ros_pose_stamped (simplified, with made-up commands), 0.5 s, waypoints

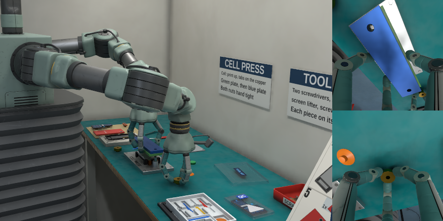R 394 -395 817, 0 0 -100, -89 -45 0, 24, tips 0 -20 145, 17 10 145, -18 10 146. L 394 -183 864, 1 0 -100, 99 -16 1, 64, tips 0 47 147, 31 -19 146, -30 -20 146. Base. Camera -292 -1361 1290, 54 82 -22, 84 -55 1
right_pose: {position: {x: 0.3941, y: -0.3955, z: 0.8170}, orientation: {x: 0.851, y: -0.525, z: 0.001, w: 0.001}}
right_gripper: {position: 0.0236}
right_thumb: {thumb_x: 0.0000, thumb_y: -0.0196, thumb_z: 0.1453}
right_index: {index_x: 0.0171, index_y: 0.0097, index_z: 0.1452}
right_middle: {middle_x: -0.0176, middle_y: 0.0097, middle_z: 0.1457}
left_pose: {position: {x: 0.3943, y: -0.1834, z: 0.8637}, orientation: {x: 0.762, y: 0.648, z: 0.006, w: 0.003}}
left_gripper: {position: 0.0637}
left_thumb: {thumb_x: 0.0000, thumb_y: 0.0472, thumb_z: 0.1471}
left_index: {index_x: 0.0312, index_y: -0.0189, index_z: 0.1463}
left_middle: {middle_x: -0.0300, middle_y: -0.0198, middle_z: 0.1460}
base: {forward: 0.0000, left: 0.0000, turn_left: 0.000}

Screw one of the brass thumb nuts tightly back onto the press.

right_pose: {position: {x: 0.3941, y: -0.3955, z: 0.8172}, orientation: {x: 0.851, y: -0.525, z: 0.001, w: 0.001}}
right_gripper: {position: 0.0089}
right_thumb: {thumb_x: 0.0000, thumb_y: -0.0107, thumb_z: 0.1415}
right_index: {index_x: 0.0061, index_y: 0.0035, index_z: 0.1394}
right_middle: {middle_x: -0.0061, middle_y: 0.0029, middle_z: 0.1403}
left_pose: {position: {x: 0.3940, y: -0.1833, z: 0.8577}, orientation: {x: 0.761, y: 0.648, z: 0.007, w: 0.004}}
left_gripper: {position: 0.0487}
left_thumb: {thumb_x: 0.0000, thumb_y: 0.0303, thumb_z: 0.1436}
left_index: {index_x: 0.0289, index_y: -0.0084, index_z: 0.1443}
left_middle: {middle_x: -0.0260, middle_y: -0.0079, middle_z: 0.1437}
base: {forward: 0.0001, left: 0.0000, turn_left: 0.000}
